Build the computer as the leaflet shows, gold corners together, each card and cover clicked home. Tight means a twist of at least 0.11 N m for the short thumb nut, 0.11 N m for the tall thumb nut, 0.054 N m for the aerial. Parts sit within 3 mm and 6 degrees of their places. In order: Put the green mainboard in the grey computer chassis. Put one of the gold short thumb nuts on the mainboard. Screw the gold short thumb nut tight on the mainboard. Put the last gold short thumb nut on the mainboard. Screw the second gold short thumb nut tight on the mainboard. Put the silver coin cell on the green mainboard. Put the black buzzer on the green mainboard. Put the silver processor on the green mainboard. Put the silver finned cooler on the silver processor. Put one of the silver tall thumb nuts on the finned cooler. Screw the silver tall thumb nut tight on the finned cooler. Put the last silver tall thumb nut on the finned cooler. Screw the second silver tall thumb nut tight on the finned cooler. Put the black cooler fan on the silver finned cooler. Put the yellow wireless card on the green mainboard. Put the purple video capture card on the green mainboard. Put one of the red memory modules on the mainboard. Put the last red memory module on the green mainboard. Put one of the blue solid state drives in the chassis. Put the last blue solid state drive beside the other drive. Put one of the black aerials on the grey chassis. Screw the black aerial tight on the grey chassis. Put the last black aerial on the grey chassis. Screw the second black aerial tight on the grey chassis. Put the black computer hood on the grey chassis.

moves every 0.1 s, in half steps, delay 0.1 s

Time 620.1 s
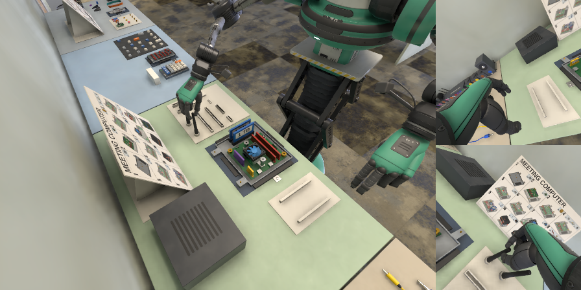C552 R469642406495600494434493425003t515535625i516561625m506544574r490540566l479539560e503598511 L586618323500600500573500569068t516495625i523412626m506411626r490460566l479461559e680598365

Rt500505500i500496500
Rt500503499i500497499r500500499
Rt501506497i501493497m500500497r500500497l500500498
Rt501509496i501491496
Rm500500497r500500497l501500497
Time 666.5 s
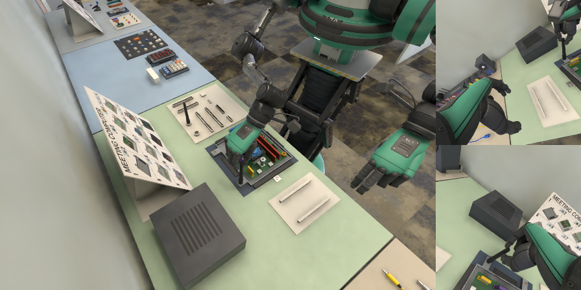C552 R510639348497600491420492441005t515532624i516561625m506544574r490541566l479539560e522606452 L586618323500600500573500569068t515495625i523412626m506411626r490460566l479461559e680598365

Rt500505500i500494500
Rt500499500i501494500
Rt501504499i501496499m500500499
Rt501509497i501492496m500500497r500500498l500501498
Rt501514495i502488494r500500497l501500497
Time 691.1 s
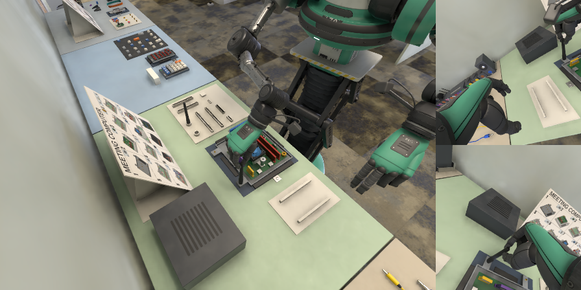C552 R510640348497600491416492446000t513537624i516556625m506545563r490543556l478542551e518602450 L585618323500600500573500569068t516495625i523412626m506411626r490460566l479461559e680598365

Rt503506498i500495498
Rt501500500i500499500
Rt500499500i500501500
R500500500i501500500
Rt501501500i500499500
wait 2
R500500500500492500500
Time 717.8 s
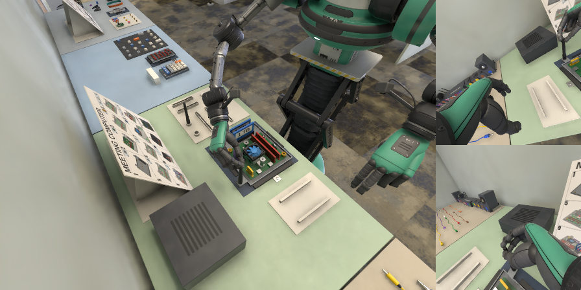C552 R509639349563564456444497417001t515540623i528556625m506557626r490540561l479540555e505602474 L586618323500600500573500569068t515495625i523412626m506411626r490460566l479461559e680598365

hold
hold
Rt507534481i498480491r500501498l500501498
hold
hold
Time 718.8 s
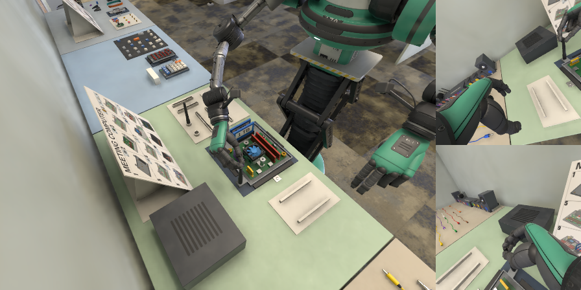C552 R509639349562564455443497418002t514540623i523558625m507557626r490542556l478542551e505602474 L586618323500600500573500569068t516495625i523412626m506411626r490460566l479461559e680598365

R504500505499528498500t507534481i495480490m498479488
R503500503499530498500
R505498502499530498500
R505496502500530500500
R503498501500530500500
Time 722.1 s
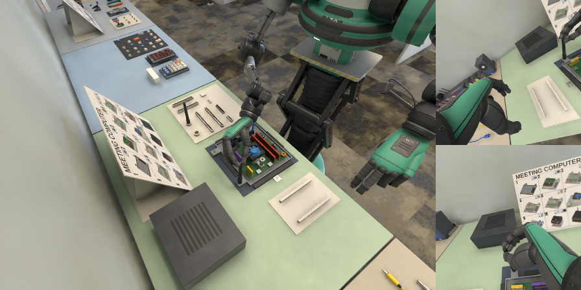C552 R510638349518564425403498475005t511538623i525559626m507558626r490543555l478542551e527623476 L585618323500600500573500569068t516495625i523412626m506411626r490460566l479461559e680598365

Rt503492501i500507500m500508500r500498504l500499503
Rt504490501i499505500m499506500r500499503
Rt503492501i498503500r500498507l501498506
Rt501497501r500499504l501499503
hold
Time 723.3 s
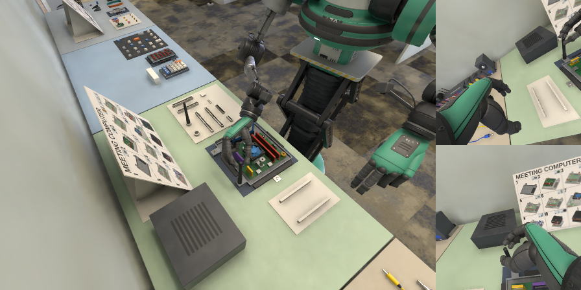C552 R510638349518564425403498475021t515529625i524565626m506565626r490540565l478539559e527623476 L586618323500600500573500569068t515495625i523412626m506411626r490460566l479461559e680598365

R498470501
R500478500
hold
R501496502
hold
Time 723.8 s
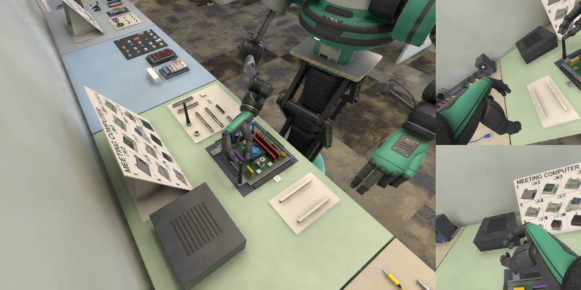C552 R510632349518564425403498475021t515529625i524565626m506565626r490541566l479539559e526622475 L586618323500600500573500569068t516495625i523412626m506411626r490460566l479461559e680598365

R500500500
Rt500499500i500502500m500499499
Rt500490501i499512502m500492494
Rt499476502i497527502m499481477
Rt500466499i494534499m500480461
Rt501469497i495528496m500489463
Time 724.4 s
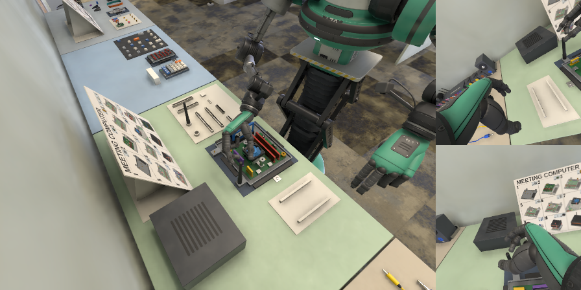C552 R510632349518564425403498475039t514513627i522585628m505550610r490541566l479539559e526622475 L586618323500600500573500569068t515495625i523412626m506411626r490460566l479461559e680598365

Ri494515496m501496476
hold
Rm500500494
Rm500501496
R492498510503498503500t500505501i500495501
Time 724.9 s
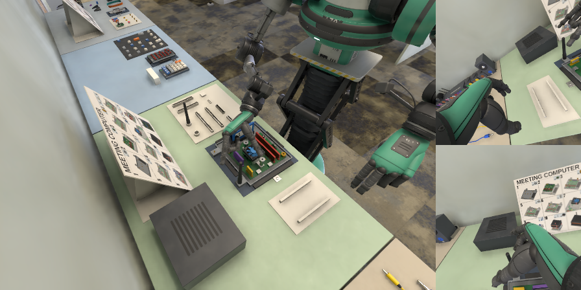C552 R510632349518564425403498475071t516488623i515606624m506543576r490541566l479539559e526622475 L586618323500600500573500569068t516495625i523412626m506411626r490460566l479461559e680598365

R478496530508494507500t499510501i500489502e471488524
R464494547514490511500t499512501i500489501e455480541
R453492561519486513500t500513500i500488500
R448490568522486514500t500512500i500488500
R447492572522484514500t500512500i500487500
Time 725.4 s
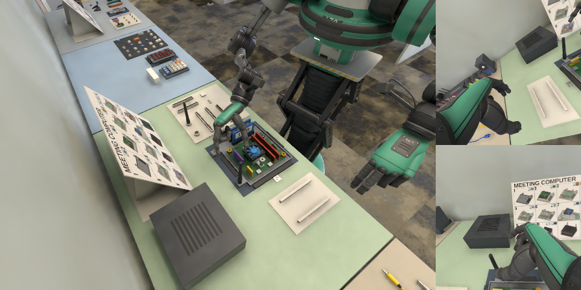C552 R502631360517573434406493467048t515503624i515590625m506544574r490541566l479539559e519618482 L586618323500600500573500569068t515495625i523412626m506411626r490460566l479461559e680598365

R447492572522484514500t500513500i500487500
R447492571522484514500t500512500i500488500e453454557
R448492568522484514500t500510500i500488500e457450555
R448494570522484514500t500509500i500490500
R447492571523486516500t500508500i500495500
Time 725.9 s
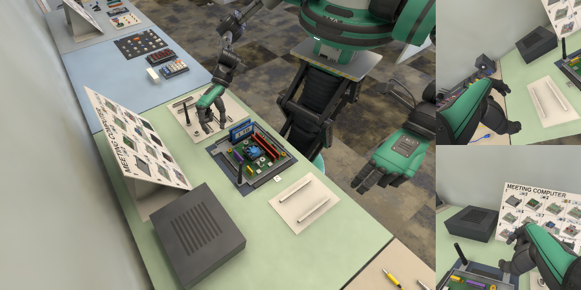C552 R488630379515587452413489453021t515521625i515571625m506543574r490541566l479539559e507608497 L586618323500600500573500569068t515495625i523412626m506411626r490460566l479461559e680598365

R448492570523484516500t500503500i500497500
R448492570522484514500t500499500
R448492570522484514500t501506498i501491498m500500499r500500499
R448492570522486514500t500502500i500499500m501500500r500500501
R448494570522486514500t500506499i500495499m500500499r500499500
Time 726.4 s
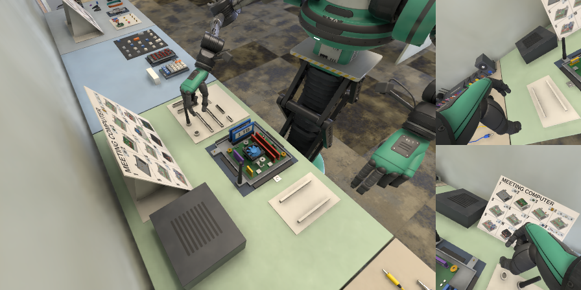C552 R474628399507596472422488439010t516528624i516563625m506543574r490541565l479539559e501596511 L586618323500600500573500569068t515495625i523412626m506411626r490460566l479461559e680598365

R448494570523484516500t499499501i499504501m500500501r500500501
R448494570523484516500
R454502563521486512500
R463514550518490510500t500499500
R476526533512492508500
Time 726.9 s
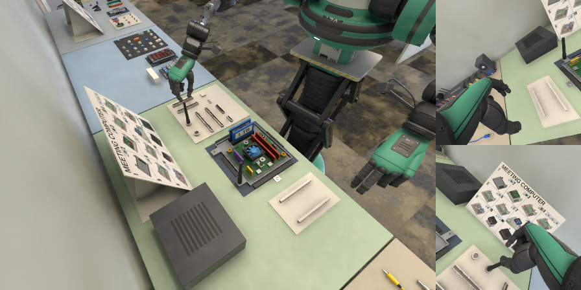C552 R461628417497600491432491427012t515528625i515566625m506543575r490540566l479539559e500585521 L586618323500600500573500569068t515495625i523412626m506411626r490460566l479461559e680598365

R490536516
R496532506
hold
R500502500
hold
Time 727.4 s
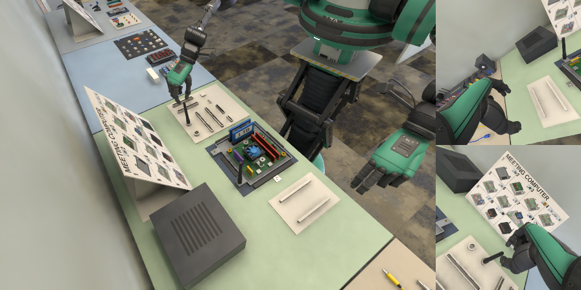C552 R459634420495600495434493425012t515527624i515566626m506543575r490540566l479539559e500584523 L586618323500600500573500569068t516495625i523412626m506411626r490460566l479461559e680598365

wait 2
R502514499
R502530499500502500500
R502536499
R500530500
R500518500
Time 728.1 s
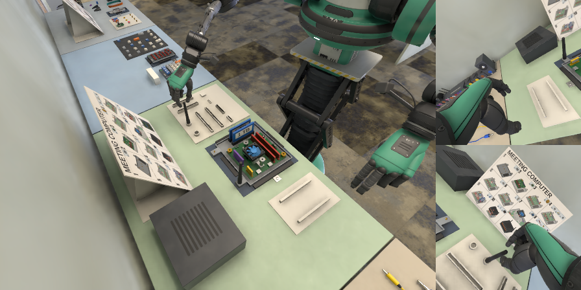C552 R459639420495600495433493426012t515527624i515566626m506543575r490540566l479539559e501586523 L586618323500600500573500569068t516495625i523412626m506411626r490460566l479461559e680598365

hold
hold
hold
Rt500505500i500495500
hold
Rt500505500i500494500
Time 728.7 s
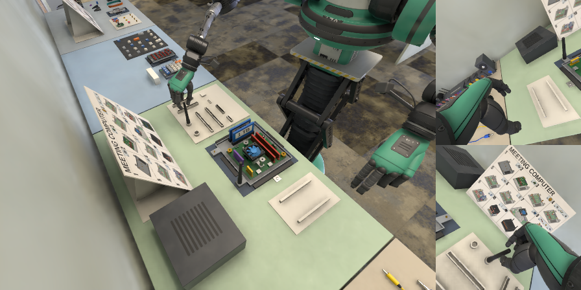C552 R459641420495600495433493426009t515530624i515564626m506543575r490540566l479539559e501587523 L586618323500600500573500569068t516495625i523412626m506411626r490460566l479461559e680598365

Rt500505500i501494500
Rt500504500i501494500
Rt500504500i501494500
Rt500501500i500497500
Rt501505498i501495498m500500499r500500499
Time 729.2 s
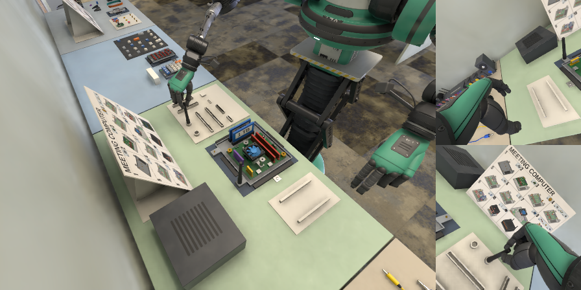C552 R459641420495600495433493426001t515534625i516557626m506543575r490540566l479539559e501587523 L586618323500600500573500569068t515495625i523412626m506411626r490460566l479461559e680598365

Rt501510497i501491496m500500497r500500497l500500497
Rt501511496i502490496
Rt501511497m500500497r500500497
Rm500500497r500500497l501501498
Rm500500497r500500497l501501498
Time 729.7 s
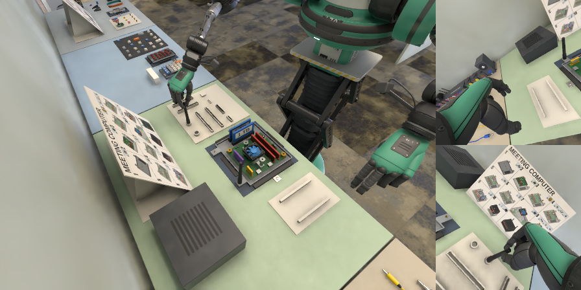C552 R459641420495600495433493426000t515536624i517556625m506544571r490540563l479540556e501587523 L585618323500600500573500569068t516495625i523412626m506411626r490460566l479461559e680598365

Rm500500497r500500497l501501498
Rm500500497r500500497l500500498
R500494500
R500482500m500500497r500501497l500500498e495486504
R500468500
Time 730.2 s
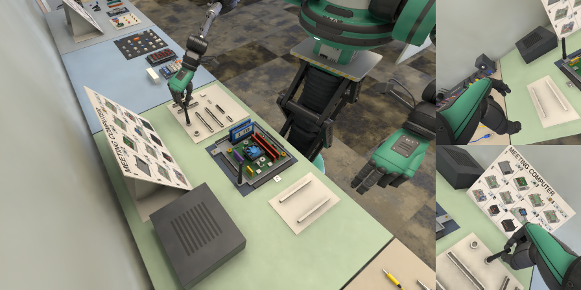C552 R459641420495600495433493426000t515536624i517556626m506544567r490540559l479540553e501587523 L585618323500600500573500569068t515495625i523412626m506411626r490460566l479461559e680598365

R500458500m500500497l500501498
R512458483500498500500
R531462457498496501500m500501498r499501499
R550472431498492501500
R559480418500492500500
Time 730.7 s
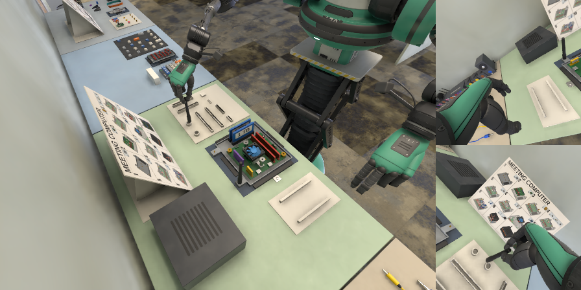C552 R463631414494600494435492425000t515536624i517556626m506544563r490542556l478541551e500585521 L586618323500600500573500569068t516495625i523412626m506411626r490460566l479461559e680598365

R566484413500492500500
R566486413500492500500
R564488414498490501500
R562488414498490501500e500520419
R554496427498492501500
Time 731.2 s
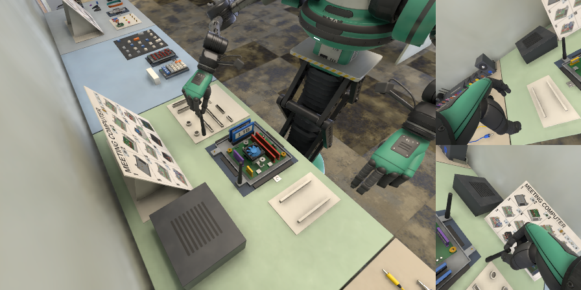C552 R480628392495600493441491419000t515536624i517556626m506545563r490542556l478541551e498595501 L586618323500600500573500569068t515495625i523412626m506411626r490460566l479461559e680598365

R541508446
R524524467500498500500
R511534486
R505532496
hold
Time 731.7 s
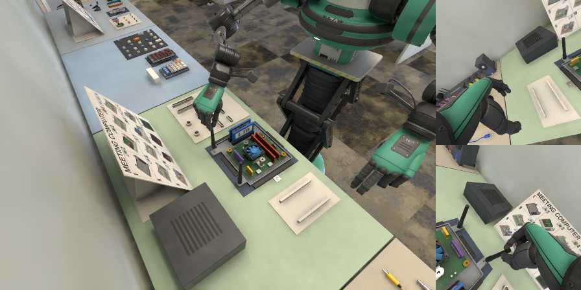C552 R488632381495600494444492418000t515536624i517556626m506545563r490542556l478541551e500599489 L586618323500600500573500569068t516495625i523412626m506411626r490460566l479461559e680598365

hold
hold
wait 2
R500502500t503510497r500501499
R500506500
R500510500502500499500
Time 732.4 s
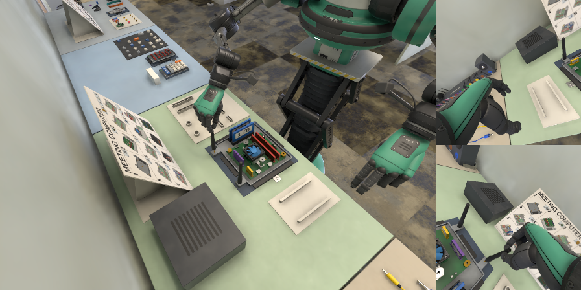C552 R488634381495600493444491418000t516536624i517556626m506545563r490542556l478541551e500600489 L586618323500600500573500569068t516495625i523412626m506411626r490460566l479461559e680598365

R499510498
R499510498502500499500
R499510498
R500512500
R500510500
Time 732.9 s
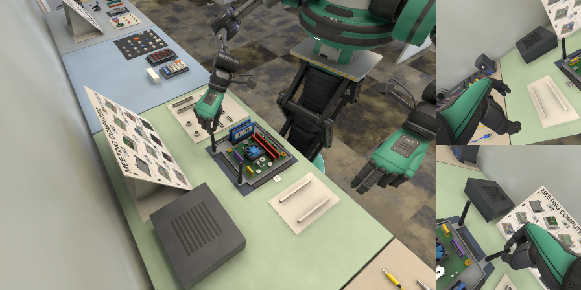C552 R487637381495600494444493418000t516536624i517556626m506545563r490543556l478542551e501601489 L586618323500600500573500569068t516495625i523412626m506411626r490460566l479461559e680598365

R500510500t501511497
R501500502
R501498502
hold
hold
